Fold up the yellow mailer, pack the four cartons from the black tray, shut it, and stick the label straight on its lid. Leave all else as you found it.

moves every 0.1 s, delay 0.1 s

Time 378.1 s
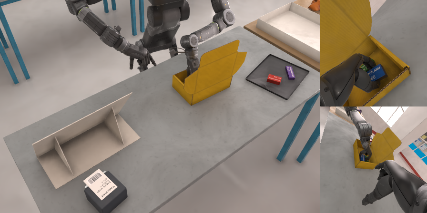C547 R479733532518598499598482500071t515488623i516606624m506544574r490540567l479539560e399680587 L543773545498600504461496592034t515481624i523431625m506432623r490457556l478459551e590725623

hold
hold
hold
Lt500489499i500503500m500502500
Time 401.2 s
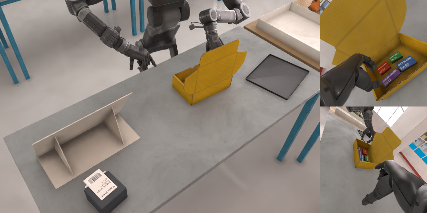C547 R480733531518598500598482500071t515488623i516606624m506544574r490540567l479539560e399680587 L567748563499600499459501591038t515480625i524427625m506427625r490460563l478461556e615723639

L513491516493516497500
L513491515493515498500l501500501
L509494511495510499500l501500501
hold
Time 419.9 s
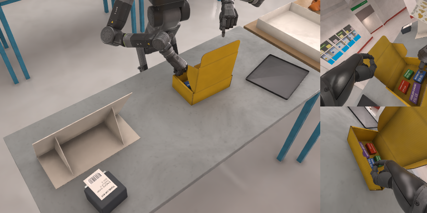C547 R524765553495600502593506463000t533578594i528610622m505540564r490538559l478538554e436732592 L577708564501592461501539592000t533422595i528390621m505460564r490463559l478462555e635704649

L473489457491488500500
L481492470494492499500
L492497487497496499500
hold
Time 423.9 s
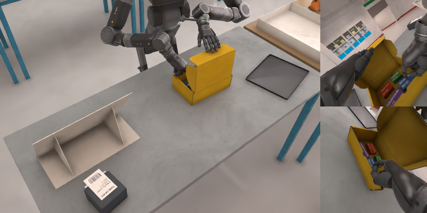C547 R524765553495600502593505463000t532578594i528610622m505540564r490538559l478538554e436732592 L557735562508590457485543589028t556396574i526359600m504347602r482356598l460381589e615725643

L511513484515500503500i500501501l500497497
Rt500487514 L511511485510501502500i500497496m501503504l500496495
L506508491i500495495r502503504l500496495
L503505496m501505506r501504504
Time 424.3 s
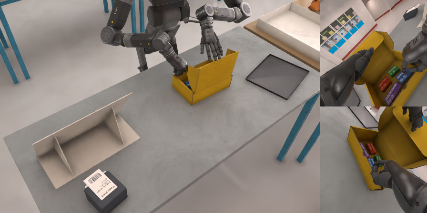C547 R524765553495600502593506463000t532578594i528610622m505540564r490538559l478538554e436732592 L560739558505596473484528595030t556396574i527361601m504343597r482352594l460379587e615722639

Li500498498m501506507r501504504l500499499
Lm501506507
L501502499m500506507r500503503
L497492504497500499500m500506507r500503504
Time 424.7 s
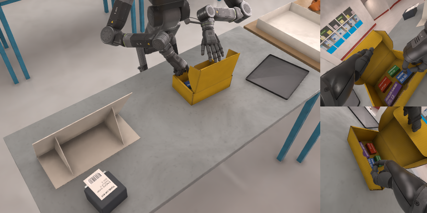C547 R524765553495600502593505463000t533578594i528610622m505540564r490538559l478538554e436732592 L560739557504596473485527595031t556396574i527357597m505345599r483355597l460377585e615722639

L492479509490500498500m500506507r500503504
L493469506486499498500e501499500
R496511501 L498466498487499499500m499502503r499499498e502494495
R496498501 L498462499496498501500m499500500r499497497e498490483
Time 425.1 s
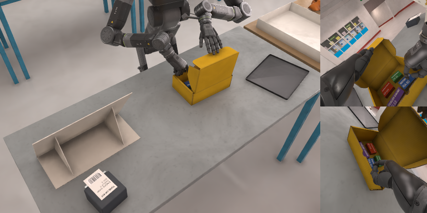C547 R524765553495600502593505463000t533578594i528610622m505540564r490538559l478538554e436732592 L558732559506592462485539591028t556396574i527357597m505350606r483358601l460377585e615723640

R496481501 L493460506508498504500m499497496e490486471
R495466501500499502500 L497465497514498506500m500497496
R495459502499499498500t500502498 L508474480513499507500m500497496
R490471507498496493500t500509491e484494504 L521484465510499507500
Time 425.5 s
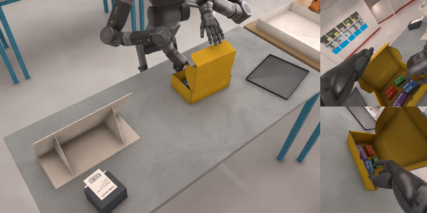C547 R523758553493600503593508463000t533567607i528610622m505540564r490538559l478538554e436731589 L557717559503594466481534592029t556396574i527357597m504348604r482355598l460377585e613717631

R484487512497494488500t500510490 L527492458507500507500
R479498515497492485500t500507492 L529505457507500506500
R478500515497492484500 L528517458507500506500
R478500515497492484500 L527527460507499506500
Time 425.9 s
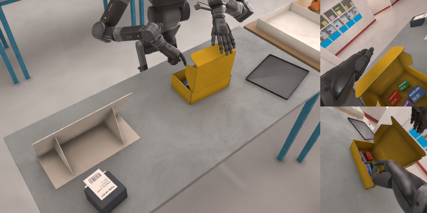C547 R516751557510599499595490472000t532577596i528610622m505540564r490538559l478538554e424728595 L567715541493598481478517596030t556396574i527357597m504347602r482355598l460377585e612711625

R478500515496492484500t500501499 L528531461507499507500
R479501514496492484500 L527533462507499507500
R479501514497492484500 L527533463507499506500
R479501513497492484500 L519524475505500504500
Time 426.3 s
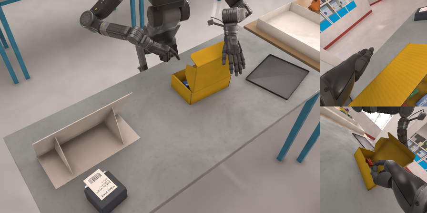C547 R508751563533594496593467484000t532578595i528610622m505540564r490538559l478538554e408720608 L577728525484598493476503597030t556396574i527357597m504347602r482355598l460377585e610709621

R479501513497493485500 L510510490
R486501509498495489500
R494500506499498495500
R500499502
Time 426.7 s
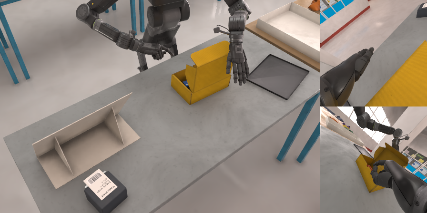C547 R502751567550587496586450493000t532578595i528610622m505540564r490538559l478538554e401716620 L580732520481598496477499597030t556396574i527357597m504347602r482355598l460377585e607707618

hold
hold
hold
hold
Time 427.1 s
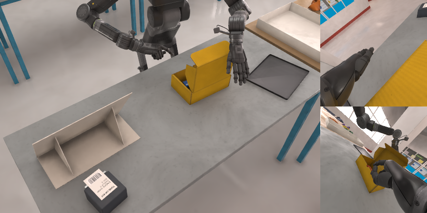C547 R502751567550587496586450493000t532578595i528610622m505540564r490538559l478538554e401717621 L580732520482598496476500597030t556396574i527357597m504347602r482355598l460377585e607708618

R501499502
R501499503 L501498503
hold
hold
R501499501
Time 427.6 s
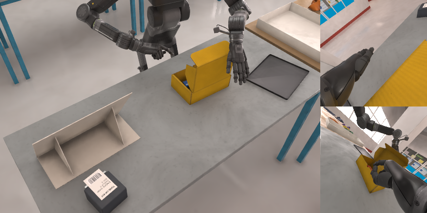C547 R502751568550587496586450493000t532578595i528610622m505540564r490538559l478538554e401716621 L580732521482598496476500597030t556396574i527357597m504347602r482355598l460377585e608708619

hold
L499501502
L495506507
L491511512e503508507
L490514514
L489513515
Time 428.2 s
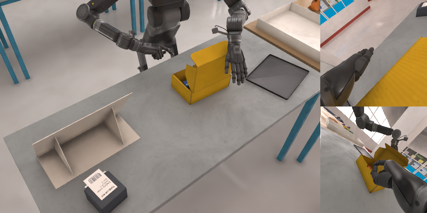C547 R502751568550587496586450493000t532578595i528610622m505540564r490538559l478538554e401717621 L578735523482598496476500597030t556396574i527357597m504347602r482355598l460377585e608710620

L487511518
L485509521501500501500
L483508526502501501500
L482509528502501501500t499499500
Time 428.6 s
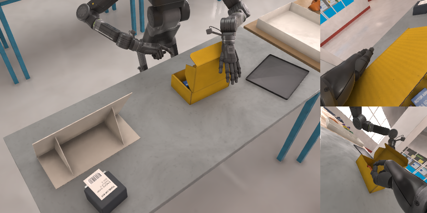C547 R502751568550587496586450493000t532578595i528610622m505540564r490538559l478538554e401717621 L574739529482598495476500597030t556396574i527357597m504347602r482355598l460377585e609715625

L482512529502500501500
L483516528503500501500
L484520527503500501500
L485523525502500502500t501500500
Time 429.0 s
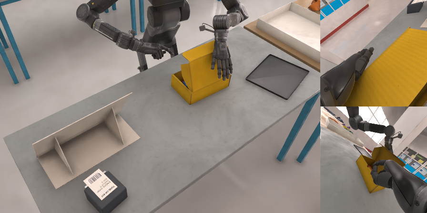C547 R502751568550587496586450493000t532578595i528610622m505540564r490538559l478538554e401717621 L565743541480598498477497597029t555396574i527357597m504347602r482355598l460377585e609720630

L485525524502500502500
L487525522502500501500t501501500
L487526520502500501500t499500500
L490524517502500501500t499500501e498509513
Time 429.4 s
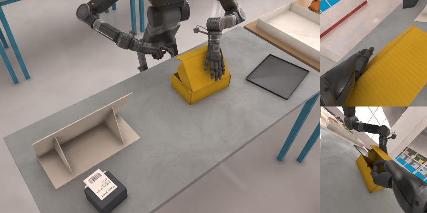C547 R502751568550587496586450493000t532578595i528610622m505540564r490538559l478538554e401717621 L559753551478598501477493597030t557396574i527357597m504347602r482355598l460377585e608727637

L494515510t498499501
Lt498499500
Lt498500500
Lt501501500
